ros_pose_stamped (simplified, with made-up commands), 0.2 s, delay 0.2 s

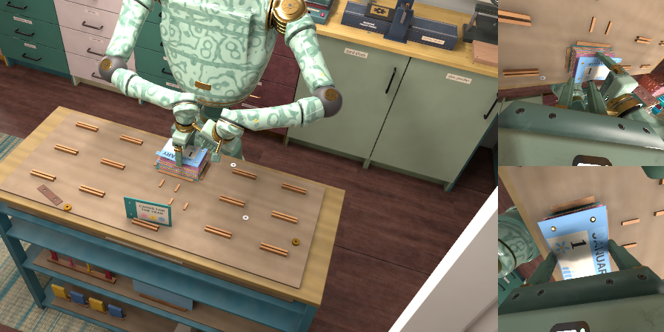R 334 15 72, 0 -1 -100, 100 1 0, 94. L 376 113 169, -26 -42 -87, 0 -90 43, 24. Base. Camera 1346 463 1166, -68 -15 -72, -31 95 10
right_pose: {position: {x: 0.3340, y: 0.0146, z: 0.0716}, orientation: {x: 0.703, y: 0.711, z: -0.002, w: 0.003}}
right_gripper: {position: 0.0940}
left_pose: {position: {x: 0.3756, y: 0.1133, z: 0.1690}, orientation: {x: 0.967, y: -0.027, z: -0.126, w: 0.218}}
left_gripper: {position: 0.0244}
base: {forward: 0.0000, left: 0.0000, turn_left: 0.000}

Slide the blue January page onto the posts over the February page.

right_pose: {position: {x: 0.3339, y: 0.0153, z: 0.0670}, orientation: {x: 0.703, y: 0.711, z: -0.002, w: 0.003}}
right_gripper: {position: 0.1100}
base: {forward: 0.0001, left: 0.0002, turn_left: 0.001}
